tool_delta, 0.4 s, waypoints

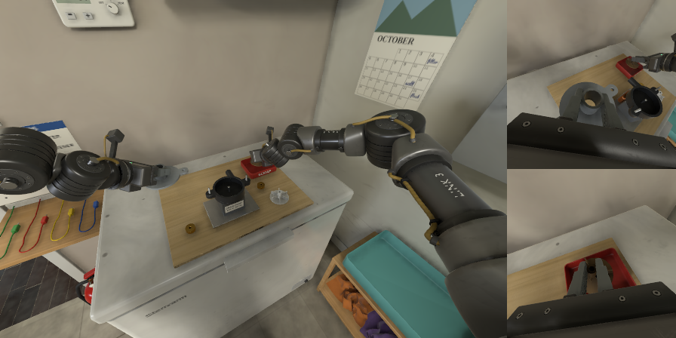R 21 463 674, -26 57 78, 95 0 32, 17. L -273 353 435, 25 57 78, 95 0 -30, 32. Base. Camera 547, 0 62 78, 100 0 0

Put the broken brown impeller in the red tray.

R491500505500500500483 L500500500500500500468
